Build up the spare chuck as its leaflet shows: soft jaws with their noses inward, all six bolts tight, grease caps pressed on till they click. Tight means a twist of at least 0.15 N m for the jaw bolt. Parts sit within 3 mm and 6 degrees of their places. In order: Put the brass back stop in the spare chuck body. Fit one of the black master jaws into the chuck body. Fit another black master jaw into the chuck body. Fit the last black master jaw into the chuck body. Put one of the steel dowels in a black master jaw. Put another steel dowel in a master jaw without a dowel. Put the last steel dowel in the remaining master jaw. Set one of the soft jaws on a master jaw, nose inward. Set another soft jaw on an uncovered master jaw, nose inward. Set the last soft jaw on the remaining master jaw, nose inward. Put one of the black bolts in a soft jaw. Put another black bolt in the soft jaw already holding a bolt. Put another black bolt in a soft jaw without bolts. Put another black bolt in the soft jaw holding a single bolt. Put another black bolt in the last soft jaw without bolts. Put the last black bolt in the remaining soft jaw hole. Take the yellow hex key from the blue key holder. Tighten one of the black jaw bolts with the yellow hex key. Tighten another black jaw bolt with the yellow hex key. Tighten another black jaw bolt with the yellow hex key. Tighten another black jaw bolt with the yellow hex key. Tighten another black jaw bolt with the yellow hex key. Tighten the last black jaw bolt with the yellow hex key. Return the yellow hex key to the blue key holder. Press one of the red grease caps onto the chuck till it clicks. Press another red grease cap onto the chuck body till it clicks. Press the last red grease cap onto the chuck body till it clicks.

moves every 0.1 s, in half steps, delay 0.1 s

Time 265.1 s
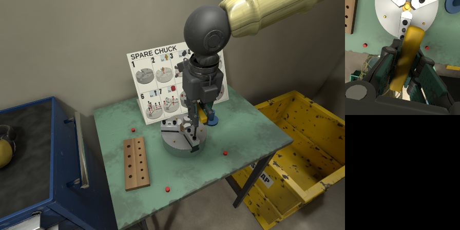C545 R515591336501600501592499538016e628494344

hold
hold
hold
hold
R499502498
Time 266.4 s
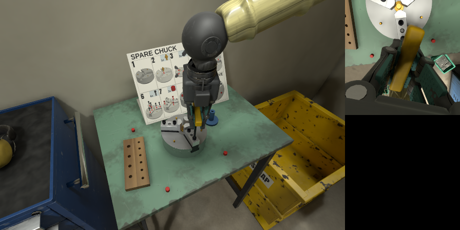C545 R514594336502600501600499491016e625492344

R493500503500608500500e477464484
R493500503501608502500e476462482
R494500505501608502500e475462481
R494500507500610500500e477460480
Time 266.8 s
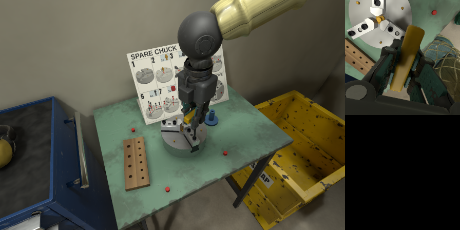C545 R512594337502600499562498421016e620485341

R495500509500610500500e476460478
R497500508501610502500e477456473
R499500507501608502500
R499500507501608502500e473452466
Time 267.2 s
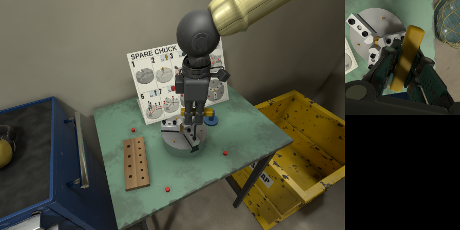C545 R512594339502600498484498401016e615476336

R502500508500608500500
R503500507501610502500e467448458
R504500505503610501500e464446455
R504500505503610501500
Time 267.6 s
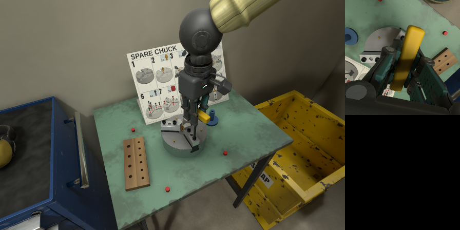C545 R513594340500600497417499445016e609465329

R505500502500608500500
R505500502500608500500e443444440
R506500499502610499500
R507500497502608499500e429446434
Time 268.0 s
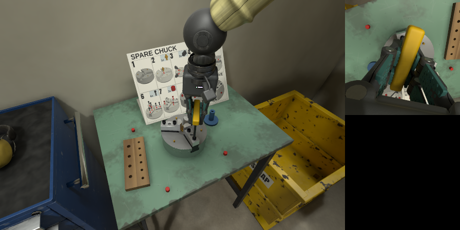C545 R514594341499600498403500524016e599453317

R506500495502606499500e429452434
R503500496502574499500
hold
R500500500500508500500
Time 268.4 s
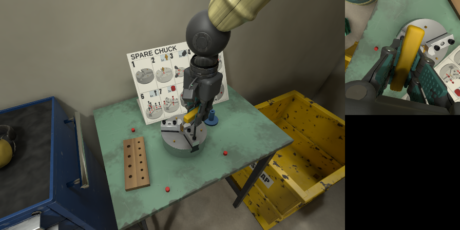C545 R515594340500600500435500576016e586444305

R501500502
R500500500501502502500
R500492500502492499500
R499482498502478499500
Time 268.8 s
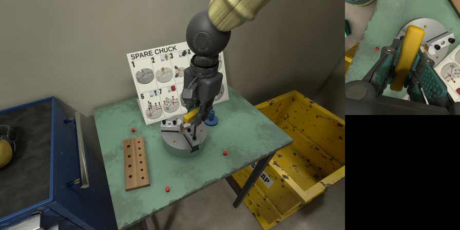C545 R515594340499600500435500576016e585444304

R497474499502462499500
R498472501502448499500e555514523
R494478505500428500500e568532546
R489482510499404498500e571546557
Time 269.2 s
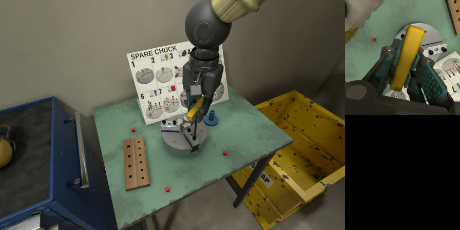C545 R515589340500600501414499551016e592445306

R487486510501392497500e565556564
R485490511502390499500e556560564
R484494512502390499500e547560562
R485498511501390497500e538562557
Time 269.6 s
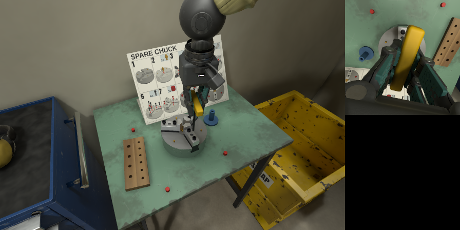C545 R512586342500600500404500473016e606456319

R485498511501388497500e534560553
R485498511502388499500e529558548
R486498509502390499500e523556544
R486502509502390499500e517554541
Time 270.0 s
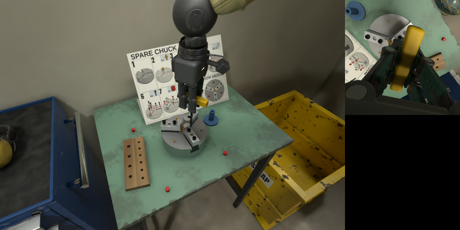C545 R509586345500600500456500410016e614469331

R487502510502390499500e512550536
R487500510501392497500e509546533
R486500509501394497500e508546532
R486502509502396499500e505542529
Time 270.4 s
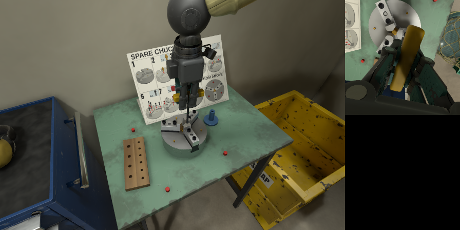C545 R506586347501600500536500407016e617480339

R487504510502394499500e504542527
R487502510501394497500e502538523
R487502510501394497500e499536522
R485502511502394499500e499534521
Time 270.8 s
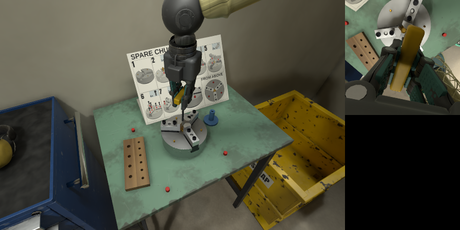C545 R504587350501600501592500461016e617489345

R485504511502396499500e496534520
R484506512501398497500e494534520
R485508511501404497500e489532518
R487514510502424499500e492526515
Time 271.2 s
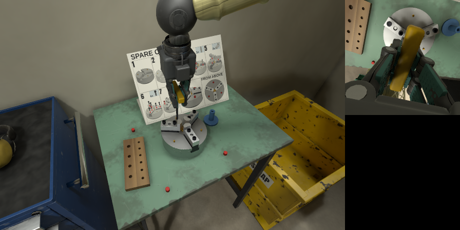C545 R500588352501600501593499537016e616496349

R492516506502448499500e494520511
R496508502502474499500
hold
hold
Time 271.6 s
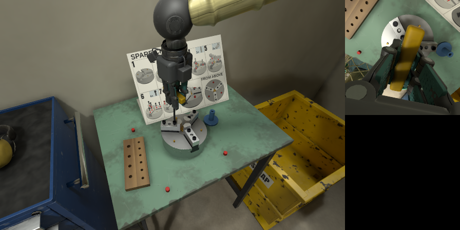C545 R499591354501600502576498564016e615501352

R499504498
R500508500497500499500
R500510500
R498510501500506500500
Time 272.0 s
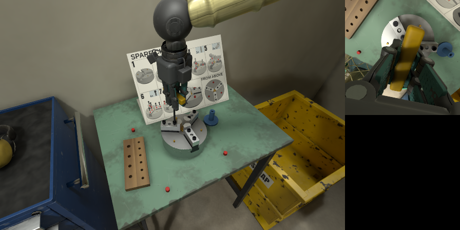C545 R499592354501600500576499564016e615501352

R496506497500542500500
R494502496500582500500e483478492
R491498495500602500500
R492498497500606500500e482468489
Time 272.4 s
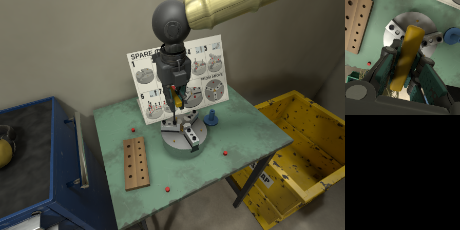C545 R498593353502600500596498528016e613499352

R493498499500606500500
R493498499498608501500e480468485
R494500501500608500500
R494500501500606500500e479464483
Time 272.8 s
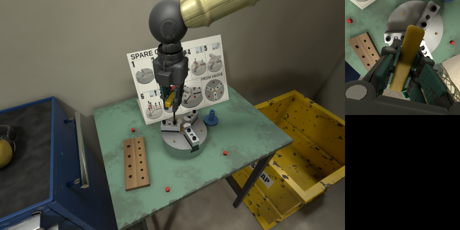C545 R497593354502600499587498450016e608492349

R493498503498608501500
R495498504498610501500e477462480
R496500506498612501500
R498500505500612500500e477458473
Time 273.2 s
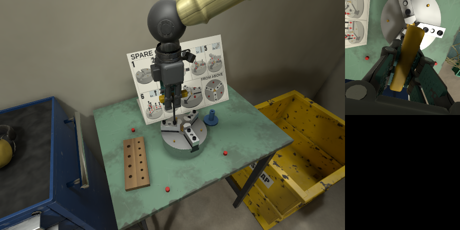C545 R496593355501600499523498403016e604484344

R500500504498612501500
R503500505498612501500e473454466
R503500505498612501500
R504500503500612500500e463450460
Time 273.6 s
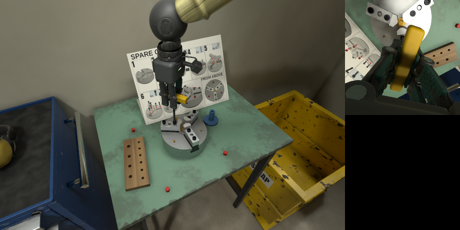C545 R496593357500600498442498419016e598474338

R505500502499612498500
R507500501498612501500
R506500499498612501500e449448449
R507500497499612498500
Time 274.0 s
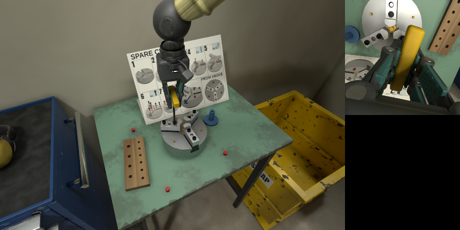C545 R498593358498600499401498489016e590462328

R506500495499612498500e434450440
R506500493498614501500e434456438
R506500493498612501500e428460436
R505500491498612501500e423466434
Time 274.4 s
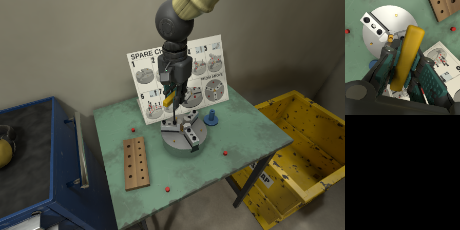C545 R499593357499600500427499568016e576452315

R503502492499612498500e418470433
R502502490499612498500
R501496493499580498500
R501486497501526497500
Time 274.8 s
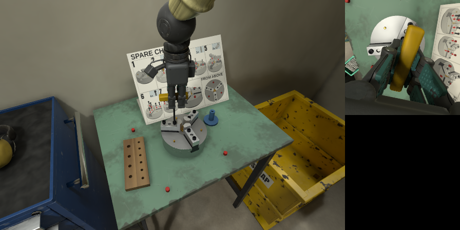C545 R500593355498600501500499600016e560445301

R501482502501468497500e527500511
R501488506499420498500e568514550
R499498507499392498500e581526570
R495502509500384500500
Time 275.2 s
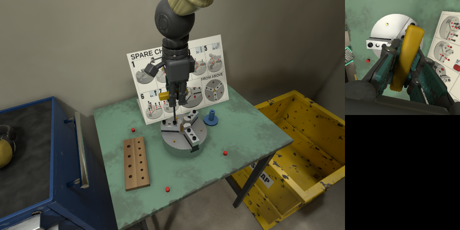C545 R500591356500600501467499594016e564445302

R492500506500384500500e580540573
R493498503500386500500e575546571
R493498503500384500500e570550569
R492500502500384500500e564554565
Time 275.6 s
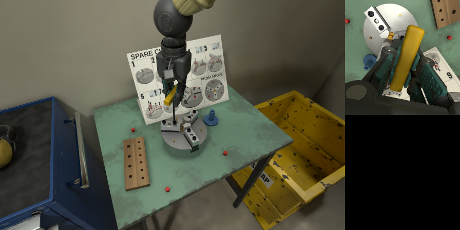C545 R498591357499600499406500535016e581453318

R491500500500384500500e557558560
R491500495502384499500e550558556
R493500494502386499500e544556552
R493500494500384500500e537556547
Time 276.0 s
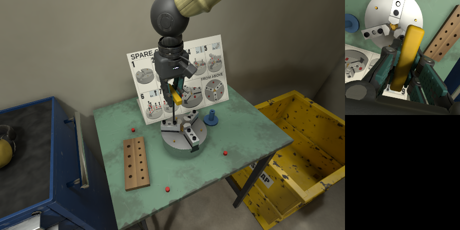C545 R497591357500600499414499450016e593465331

R495500494500384500500e535554541
R496500491502384499500e530552537
R498498490502384499500e527550534
R498500492500388500500e525546530
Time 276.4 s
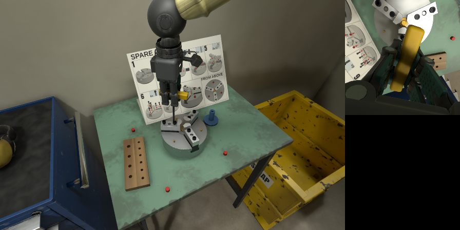C545 R496591356501600499483499401016e601477340

R501500493500390500500e522544527
R503500492502390499500
R505500491502390499500e521540521
R506500493499392498500e521542521
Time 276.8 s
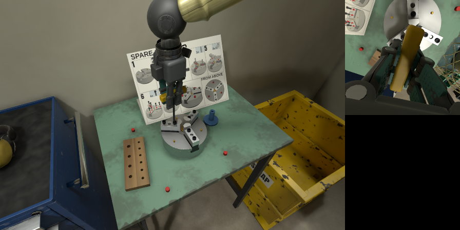C545 R496591354501600499562499421016e606486346

R505500497499392498500e519538518
R506500499502394499500
R507500497502394499500e520534515
R507498497502394499500e520536515
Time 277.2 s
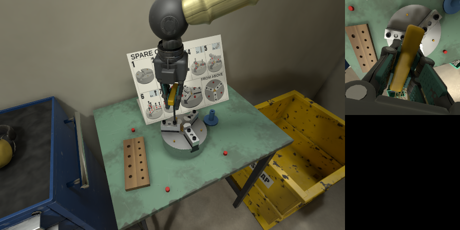C545 R498591353502600500600498490016e610494349

R507500501500396500500e521534512
R504500503500426500500
R502500499500470500500
R499498498500494500500
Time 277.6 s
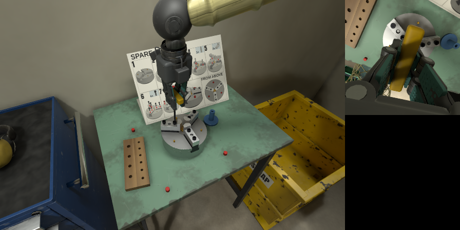C545 R499591354501600501586499551016e614500352

hold
hold
R500502500
R497506499502500504500
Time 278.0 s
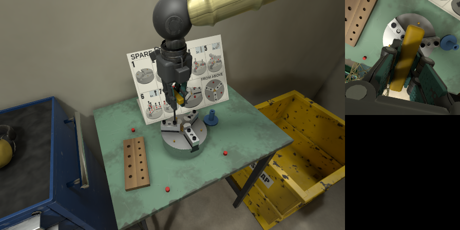C545 R499591354501600500586499551016e614500352

R497508499
R500510500
R497508499500530500500
R494504496500572500500e484482494
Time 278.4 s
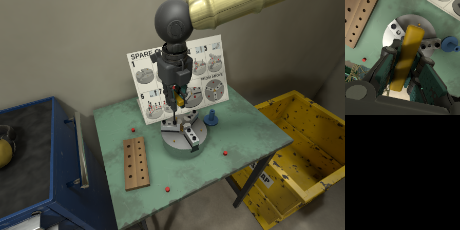C545 R499593354499600501587500549016e615501352

R491500495500596500500
R492500497501602502500e480470490
R491500500498602501500
R492498502498604501500e477470489
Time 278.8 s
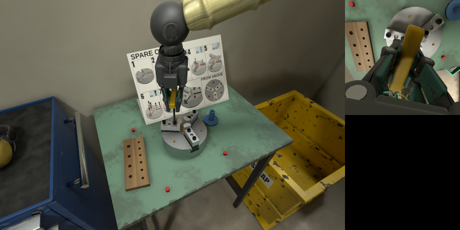C545 R497594353501600502598499481016e611496350

R492500502498608501500e478470486
R492500502501608502500e477466484
R493498503501608502500e476464482
R494498505499610503500e475464481
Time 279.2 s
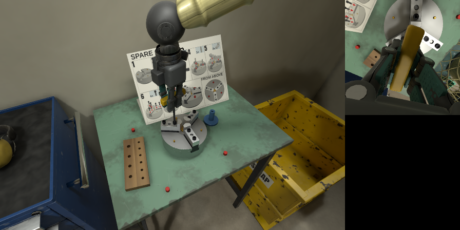C545 R496594354503600501554499416016e605489347

R494500507499610503500e476464478
R497500508499612503500e477462475
R502500508498612501500
R502500508498612501500e476456472
